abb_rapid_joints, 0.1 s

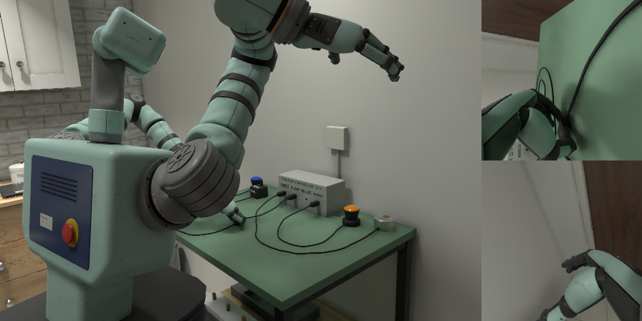R joints 139 18 44 134 -55 -130 39, 226 -444 434, 86 -6 -51, -19 -96 -21, 81, tips 13 -10 103, 18 89 104, 3 90 105. L joints 117 49 -123 119 -2 -16 65, 471 16 4, 55 -14 -83, 25 97 0, 4, tips 15 -26 90, 15 -49 92, 5 -36 60. Torso joints 184. Base. Camera -306 -647 424, 75 62 -22, 63 -78 -6
T_ROB_R: MoveAbsJ [138.8,17.7,43.8,134.0,-55.0,-129.8,38.6], vmax, fine, tool0;
T_ROB_R: g_MoveTo 80.6;
T_ROB_R: Set_thumb [12.6,-10.3,103.3];
T_ROB_R: Set_index [17.8,89.0,104.3];
T_ROB_R: Set_middle [3.4,89.6,105.3];
T_ROB_L: MoveAbsJ [117.0,49.3,-123.1,119.4,-2.0,-16.0,65.4], vmax, fine, tool0;
T_ROB_L: g_MoveTo 3.6;
T_ROB_L: Set_thumb [14.5,-26.4,89.9];
T_ROB_L: Set_index [15.3,-48.8,91.6];
T_ROB_L: Set_middle [5.1,-36.5,60.4];
Set_torso [184.2];
Set_base [0.0,0.0,0.0];

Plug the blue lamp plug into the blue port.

T_ROB_L: MoveAbsJ [117.5,49.3,-123.2,119.4,-1.8,-15.8,65.5], vmax, fine, tool0;
T_ROB_L: g_MoveTo 0.0;
T_ROB_L: Set_thumb [17.6,-46.8,77.4];
T_ROB_L: Set_index [20.1,-30.0,76.9];
T_ROB_L: Set_middle [5.1,-36.4,57.5];
